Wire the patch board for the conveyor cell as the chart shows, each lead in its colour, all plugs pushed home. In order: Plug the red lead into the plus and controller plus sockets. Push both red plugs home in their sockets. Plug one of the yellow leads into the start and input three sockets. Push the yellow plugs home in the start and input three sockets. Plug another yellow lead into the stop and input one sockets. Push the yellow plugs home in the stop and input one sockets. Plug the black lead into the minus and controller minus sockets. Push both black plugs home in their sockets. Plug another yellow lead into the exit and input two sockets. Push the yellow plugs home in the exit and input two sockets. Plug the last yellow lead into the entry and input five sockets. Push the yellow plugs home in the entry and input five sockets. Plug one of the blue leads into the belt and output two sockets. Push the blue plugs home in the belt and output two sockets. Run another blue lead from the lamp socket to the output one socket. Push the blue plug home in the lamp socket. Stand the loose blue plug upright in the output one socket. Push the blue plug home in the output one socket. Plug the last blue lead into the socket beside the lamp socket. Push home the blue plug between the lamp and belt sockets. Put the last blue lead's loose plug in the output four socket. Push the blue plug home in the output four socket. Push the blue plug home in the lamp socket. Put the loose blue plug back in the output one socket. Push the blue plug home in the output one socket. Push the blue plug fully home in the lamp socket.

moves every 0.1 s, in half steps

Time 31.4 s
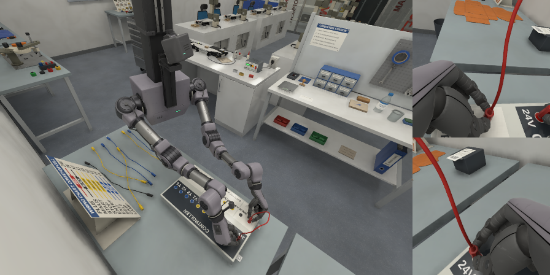C543 R551718320570572505488519402000t511535623i521556625m505545563r488543556l472541551e470687406 L571717342456573447415486551000t512464623i521445625m505455563r488457556l472459551e524691446

Rt500499500i500501500 L497504499t499500500i500499500
hold
Ri500501500 Lt500501500
Rt500499500 L500504500i500500499
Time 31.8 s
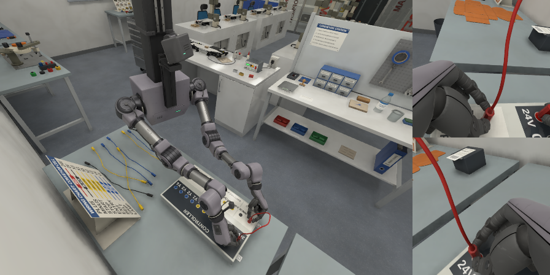C543 R551718320569572505488519402003t511534623i521558626m505545563r488543556l472541551e470687406 L571717342456573448415485551001t511465624i521442626m505455563r488457556l472459551e523691446

Rt500498500i500502500 Lt500502500i500498500
Rt500496500i500504500 Lt501505500i501494500m500501502r500501502l500501502
Lt503506500m500501506r500501505l501502505
Rt501498500i500504500m500499504r500499503l500499503 Lt503504500m500501508r500503506l501503505
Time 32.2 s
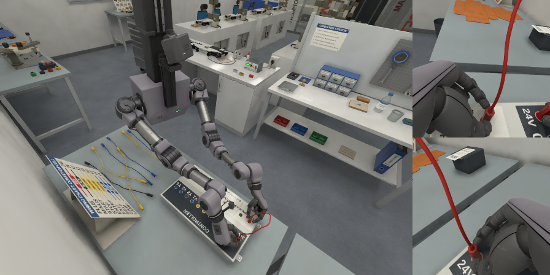C543 R551718320569572505488518402008t511530623i522561626m505545563r488543556l472541551e470687406 L571718342456573448415485551008t512470624i522438625m505456565r488458558l472461553e524691446

Rt502500501m500500506r500498506l500499504 Lt502501500m500501507r500502506l500502505
R500498500t503500501m500500506r500497507l500499504 Lm500500505r500501505l500501504
Rt503500501m500500506r500498506l500499504 Lm500500503
R500496500m500499505r500499504l500499504 L497496499t501499500m500499502r500500502l500500502
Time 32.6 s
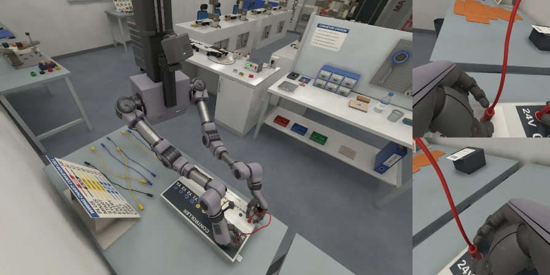C543 R551718320569572505488518402010t514530624i522563626m505545570r489540563l473539556e470687406 L571718342456573448415485551009t514471624i522437625m505457573r489460565l473463559e524691446

R501492502l500499503 L497492499r500500501
Rm500499502l500499502 L497494499
hold
Lt500500501
hold
R500498500r500500501 L500498500
